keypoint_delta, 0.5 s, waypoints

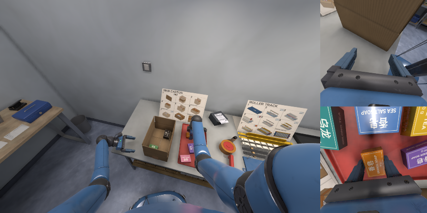R 269 859 476, 0 100 0, -14 0 -99, 56. L -209 806 367, 84 53 11, 13 0 -99, 94. Base. Camera 881, 0 72 70, 100 0 0

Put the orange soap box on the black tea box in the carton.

R500482500498500484502501516 L500500500 B500500500
